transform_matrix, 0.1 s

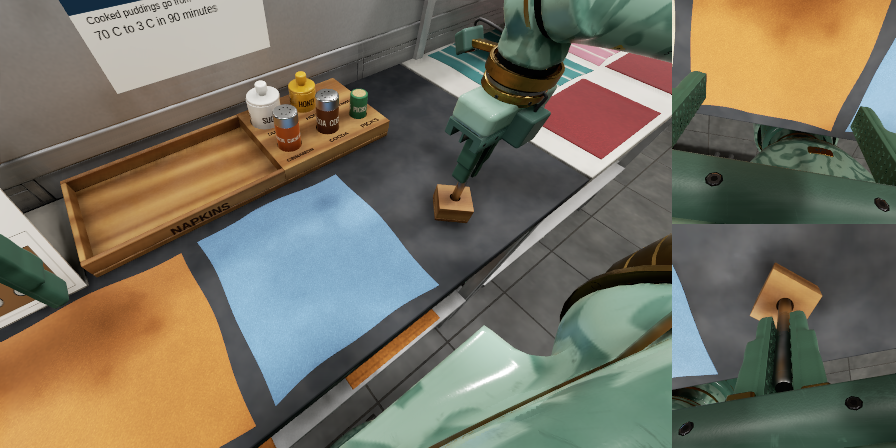R 349 -364 87, 4 1 -100, 0 -100 -1, 11. L 389 138 181, 0 0 -100, 0 -100 0, 110. Base. Head -34 54. Camera 199 -41 385, 48 -33 -81, -57 -82 0
right matrix: 0.999 0.004 0.038 0.349 0.004 -1.000 0.008 -0.364 0.038 -0.008 -0.999 0.087; gripper: 0.011
left matrix: 1.000 0.001 0.000 0.389 0.001 -1.000 0.000 0.138 0.000 0.000 -1.000 0.181; gripper: 0.110
base: 0.000 0.000 0.000
head: -0.601 0.949

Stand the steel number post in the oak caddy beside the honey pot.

right matrix: 0.999 0.004 0.039 0.350 0.003 -1.000 0.007 -0.365 0.039 -0.007 -0.999 0.109; gripper: 0.000
left matrix: 1.000 0.001 0.001 0.389 0.001 -1.000 0.000 0.138 0.001 0.000 -1.000 0.181
